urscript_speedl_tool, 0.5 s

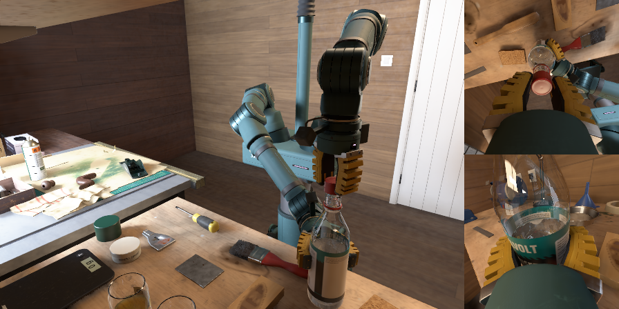R 178 405 495, 1 5 -100, -100 0 -1, 65. L 178 237 500, 0 100 0, -43 0 90, 29. Camera 504, -1 33 94, 100 4 0

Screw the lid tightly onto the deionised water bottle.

speedl(in_tool([0.000, 0.000, 0.000, 0.00, 0.00, 0.00]), a=5) # right
rq_move(93) # right
speedl(in_tool([-0.002, 0.001, 0.022, 0.00, 0.00, 0.00]), a=5) # left
rq_move(245) # left
